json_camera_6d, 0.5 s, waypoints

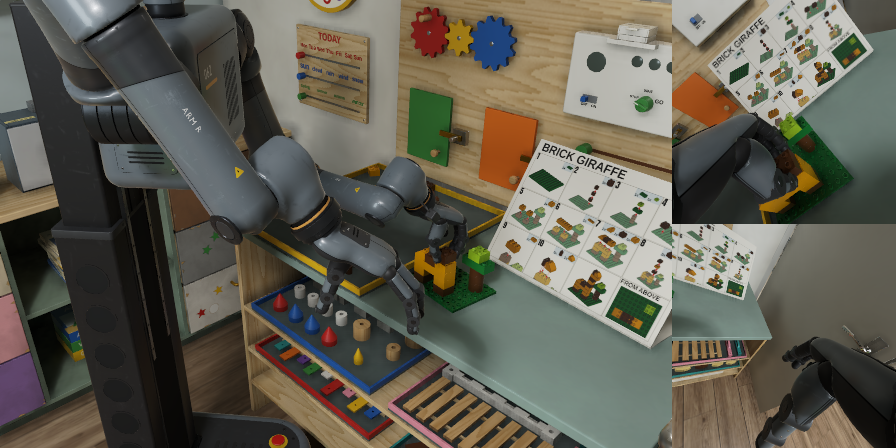R 41 110 817, 1 88 47, 99 4 -11, 96, tips 17 -13 122, 29 106 123, 6 107 125, -18 107 121. L 230 62 1301, 4 88 48, -85 28 -45, 25, tips 16 -25 123, 25 -67 124, 6 -66 123, -14 -43 56. Base. Camera 1464, -1 -89 -47
{"right": {"position": [0.041, 0.110, 0.817], "rotation": [0.117, -0.464, 0.878, 0.993, 0.043, -0.110], "gripper": 0.096, "thumb": [0.017, -0.013, 0.122], "index": [0.029, 0.106, 0.123], "middle": [0.006, 0.107, 0.125], "ring": [-0.018, 0.107, 0.121]}, "left": {"position": [0.230, 0.062, 1.301], "rotation": [0.529, 0.389, -0.755, -0.848, 0.285, -0.447], "gripper": 0.025, "thumb": [0.016, -0.025, 0.123], "index": [0.025, -0.067, 0.124], "middle": [0.006, -0.066, 0.123], "ring": [-0.014, -0.043, 0.056]}, "base": [0.000, 0.000, 0.000]}

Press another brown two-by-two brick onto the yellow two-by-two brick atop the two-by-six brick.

{"right": {"position": [0.042, 0.110, 0.817], "rotation": [0.117, -0.464, 0.878, 0.993, 0.044, -0.109], "gripper": 0.096, "thumb": [0.017, -0.013, 0.122], "index": [0.029, 0.106, 0.124], "middle": [0.006, 0.107, 0.125], "ring": [-0.018, 0.107, 0.121]}, "left": {"position": [0.230, 0.058, 1.298], "rotation": [0.529, 0.393, -0.753, -0.848, 0.277, -0.451], "gripper": 0.010, "thumb": [0.022, -0.065, 0.105], "index": [0.023, -0.047, 0.117], "middle": [0.006, -0.045, 0.114], "ring": [-0.013, -0.043, 0.056]}, "base": [0.000, 0.000, 0.000]}
